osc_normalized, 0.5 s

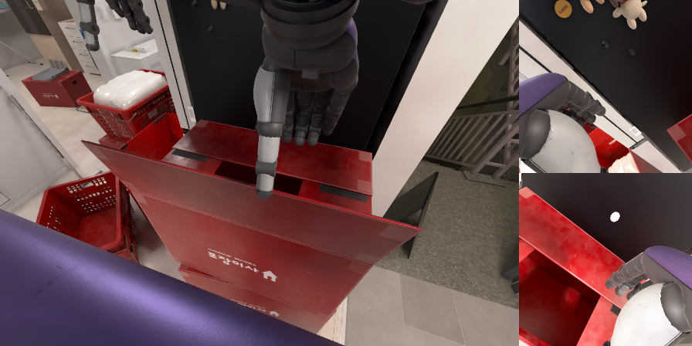R 454 97 1217, -17 0 -99, 99 0 -17, 168, tips 26 -19 216, 37 183 218, 7 184 219, -22 184 213, -49 181 180. L 690 644 1341, 0 0 -100, -100 0 0, 168, tips 26 19 216, 37 -183 218, 7 -183 219, -22 -184 213, -49 -181 180. Camera 128 27 1493, 67 24 -70, 33 -94 0

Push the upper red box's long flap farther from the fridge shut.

[0.013, 0.000, -0.145, 0.000, -0.059, 0.003, -1.00, 0.000, 0.000, 0.000, 0.000, 0.000, 0.000, 0.000, 0.000, 0.000, 0.000, 0.000, 0.000, 0.000, 0.000, 0.000, -0.001, 0.000, 0.000, 0.000, 0.000, 0.000, -1.00, 0.000, 0.000, 0.000, 0.000, 0.000, 0.000, 0.000, 0.000, 0.000, 0.000, 0.000, 0.000, 0.000, 0.000, 0.000]
